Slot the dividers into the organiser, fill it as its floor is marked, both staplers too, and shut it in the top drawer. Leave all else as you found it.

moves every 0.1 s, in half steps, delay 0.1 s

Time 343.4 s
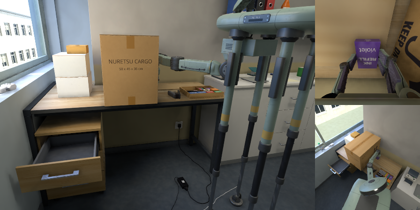C520 R497609692494597522403500474057e539550597

R500494500501500501504
R500474500
R503450500e501466501
R521440499e496460493
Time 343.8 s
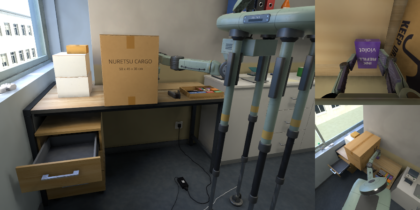C520 R497605692494597522403500474057e539549596

R545444497
R581462499499500499500
R610482497
R623494499e487484473
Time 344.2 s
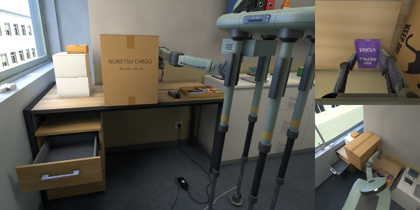C520 R510595692494597522403500474057e537542592

R627494497e493482482
R626494496e499486493
R627494497e504488504
R629494493e507486510
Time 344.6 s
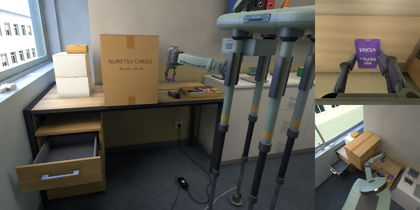C520 R538594691494597522403500474057e535538587

R627494486e508484511
R627494475e508484511
R619494466e507484507
R619494455e506482503
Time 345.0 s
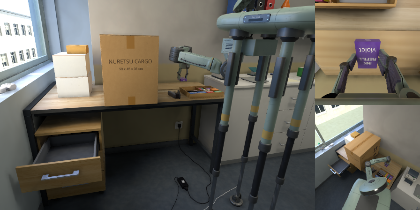C520 R565592687494597522403500474057e536535589

R617496445e506482503
R610498441e508484508
R612498439e513484516
R612498442e518484524
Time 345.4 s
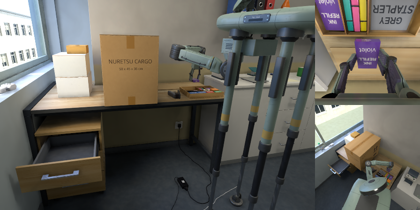C520 R590591675494597522403500474057e538531590

R606500445e523488531
R592508451e523492531
R568518463e520498528
R548526475
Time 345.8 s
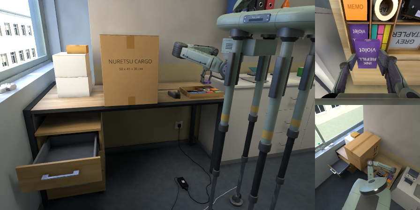C520 R612593663494597522403500474057e542527596

R534528483
R521520490
hold
hold
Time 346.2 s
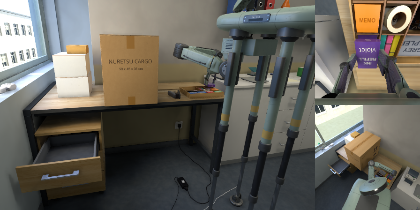C520 R618597660494597522403500474057e544529600

hold
R497510500
R499520499500502500500
R499522499
R500520500501502501513
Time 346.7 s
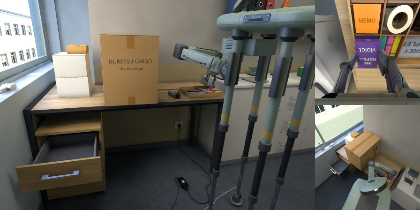C520 R618599660495597522403500475057e544530600

R500512500
R500504500500500500500
hold
hold
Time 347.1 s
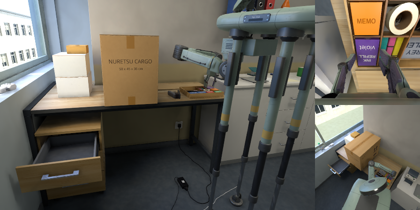C520 R618602660494597522403500475067e544532600

hold
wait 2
R497472500e501480493
R493448501500504500513
R483450503499522501500
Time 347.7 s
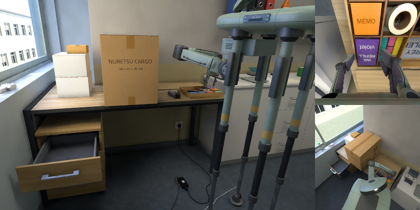C520 R618600660494597522403500475070e544530600

R472466506496542501500
R459480507494558503500
R452488508496568504500e470520462
R452494508497568503500e475518463
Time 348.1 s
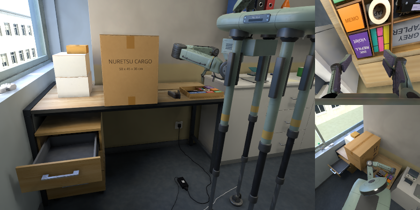C520 R611592661499598521400498504083e540530594

R450496510496570501500e479524470
R450496510494570503500e483524477
R449496508496570504500e489524486
R452496508496570504500e490518487
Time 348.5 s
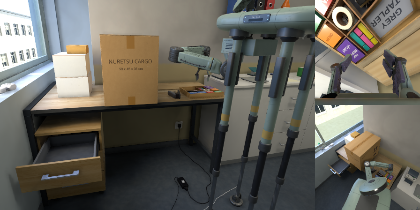C520 R601590663508598516416498554083e535535587

R453496507496572504500
R456496507496570504500
R456498507496570504500
R452498508497570506500e500510503
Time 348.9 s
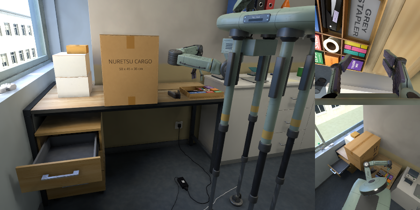C520 R590589664511599507455499589083e533539585

R446496508499570504500e500500500
R439496510500570506500
R439498510500570506500
R446500508500570506500
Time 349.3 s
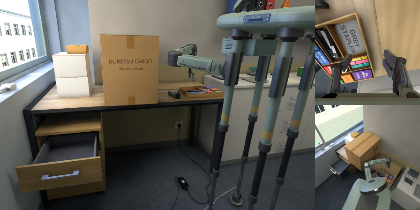C520 R578589666510599500506499600083e533541586

R450500504503570506500e500498500
R453500501503572506500e497494492
R458498497504570504500e496498490
R460498494504570504500e493502484
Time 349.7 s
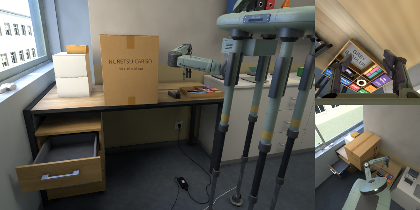C520 R567589667506600497556499583083e533542585

R462498490504570504500e492506483
R463500489506570503500e490506479
R466504489504568501500e490504476
R467508487503558503500
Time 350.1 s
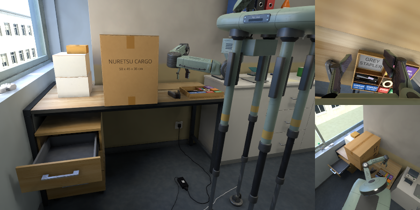C520 R558588666502600498591499542083e531543581

R466514486503546503500
R466522486501526501500
R467528487500510500500
R479518493
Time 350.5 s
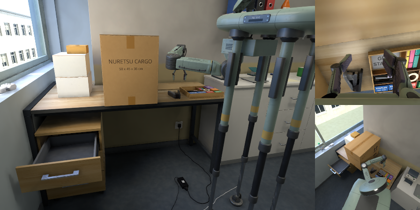C520 R551591663500600500600500509083e529546576

hold
hold
hold
hold
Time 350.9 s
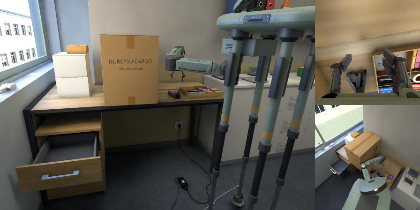C520 R548594662500600500600500508083e529547575

B497504499
B492510497
B487516496
B482522494
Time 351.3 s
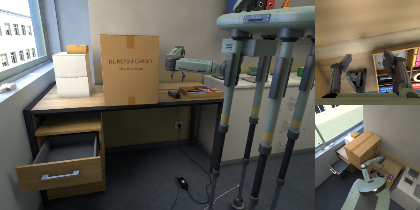C520 R548594659500600500600500508083e528547573

B478528492
B474532491
B471536490
B469538489
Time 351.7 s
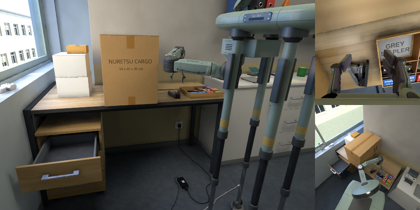C520 R547594646500600500600500505083e525547562

B468540489
B468541489
B468540488
B469538489
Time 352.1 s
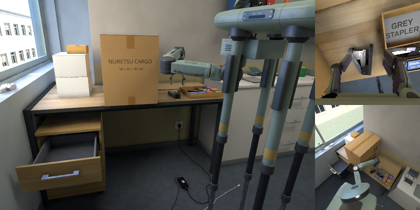C520 R544594628500600500600500502083e520547545

B471535490
B475531491
B479527492
B484521494
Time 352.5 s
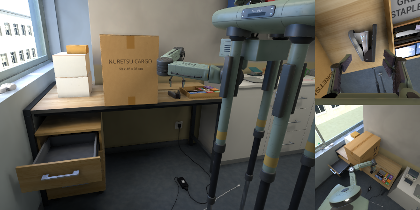C520 R542594613500600500600500499083e515547529

B488514496
B494507498
hold
hold
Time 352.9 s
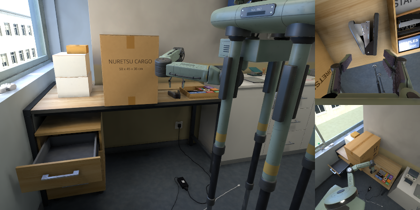C520 R541593607500600500600500498083e512547523

hold
hold
R501524501
R504546501
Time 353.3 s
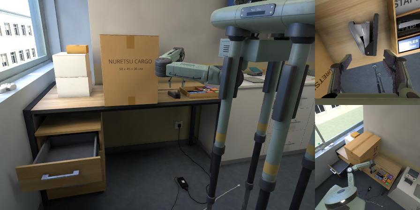C520 R541596608500600500600500498083e512548523

R503550500
R500544500
R500538500
R500534500501500501471e499512496
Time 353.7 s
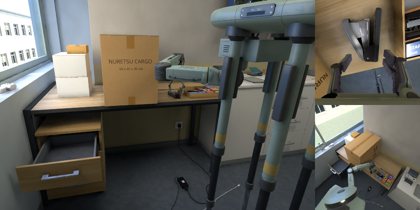C520 R542605608500600500600500498083e512553523

R500522500e499506496
Re500502500
hold
hold
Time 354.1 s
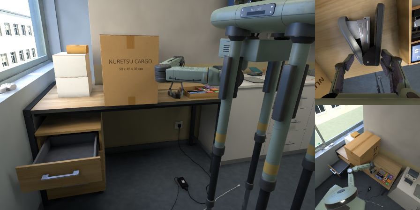C520 R542608608500600500600500498067e512555523

hold
hold
hold
R500494500500500500493
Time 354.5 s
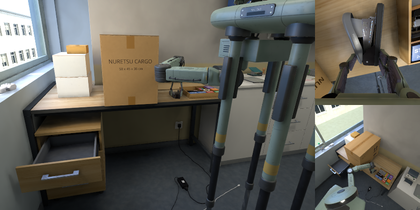C520 R542608608500600500600500498058e512555523

R500472500
R500444500
R507428501
R516430501500496500500e506460511
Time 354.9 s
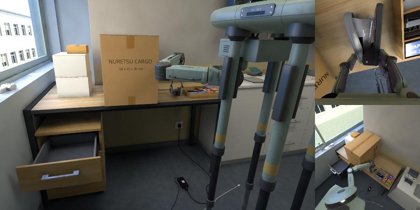C520 R542600608500600500600500498057e512552523

R530450504500480500500e507466513
R542466506501462499500e510476518
R554482506501454499500
R559488509500456500500
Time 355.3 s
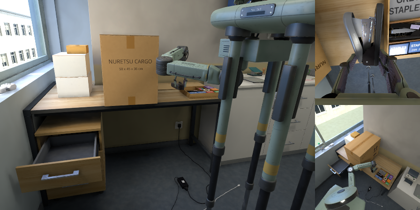C520 R549591609500600500598500518057e514545526

R559490517500456500500
R557492526501456499500
R548494531501454499500e525488540
R537494534500456500500e527482538
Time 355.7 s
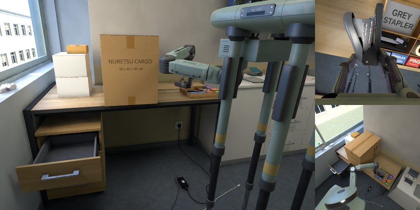C520 R562589613500600500587500549057e518544534

R530494535500456500500
R527496538503456500500
R525498542503454500500
R525498545501454499500
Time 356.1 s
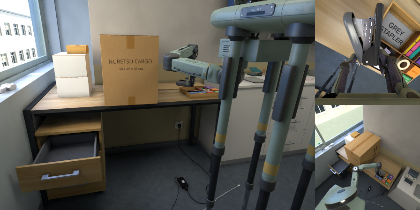C520 R568588621500600500565500576057e524541542

R524498547500456500500e535492538
R524498550501456501500e538490538
R521498550501456501500e540490537
R521496550501456501500
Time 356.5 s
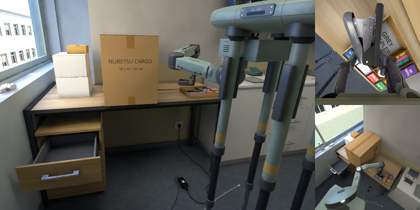C520 R574588633501600499532500595057e534540553

R523496551501454501500
R525498551501454501500
R524500550501456501500
R521502547503458500500
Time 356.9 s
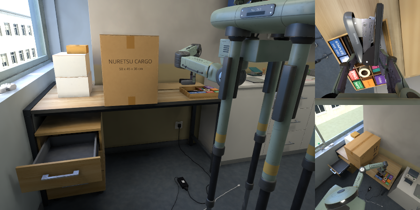C520 R579588643500600499502501600057e543540560

R521508544503462500500
R523514545501468501500e555498533
R520520542501484501500
R517522537501494501500
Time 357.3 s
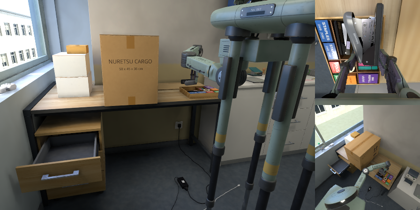C520 R584591654501600500476500597057e557540568

R508516520
hold
R500500500
hold
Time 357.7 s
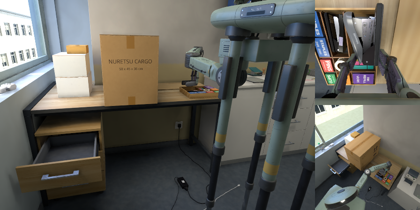C520 R585593656500600500475500597057e560542570

hold
hold
R500498500
R500498503
hold
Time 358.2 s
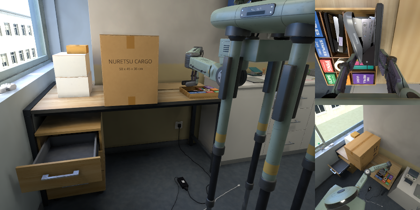C520 R585594657500600500475500597057e560542570

hold
hold
R497510500
R494522500
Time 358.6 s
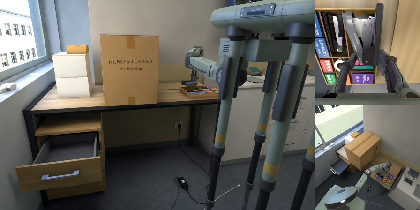C520 R585594657500600500475500597057e561542570

R496530499
R499530499
R500528500
R500526500499500501518
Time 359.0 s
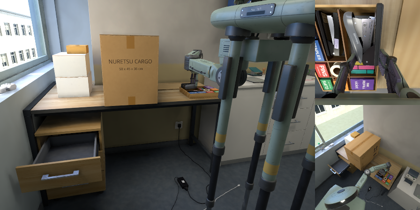C520 R584600657500600500475500597057e560545570

R500516500
hold
hold
hold
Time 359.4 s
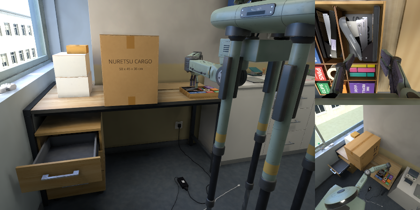C520 R584603657500600500475500597074e560547570

hold
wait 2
R507476496500500500539
R514456489e493470493
R520474483e486482489
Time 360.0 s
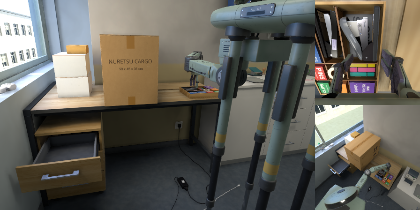C520 R585601656500600500475500597077e560546570

R521506482
R514516489
hold
hold
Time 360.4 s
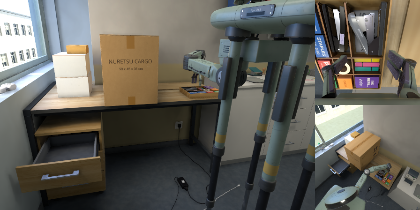C520 R589600653499600500475500597108e558545569

hold
R500518503501498499500
R500536503
R500542503
